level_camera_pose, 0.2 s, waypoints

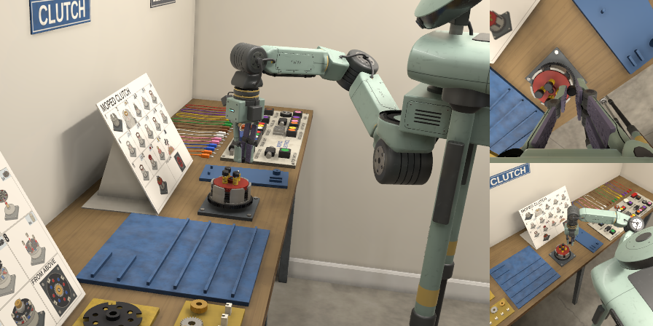R 23 475 1464, 0 100 0, 77 0 64, 15. Base. Camera 1426, 2 32 95, 100 -6 0
R506619616500600500577500564015 B500500500

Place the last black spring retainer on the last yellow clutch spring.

R504619609500600499582500557012
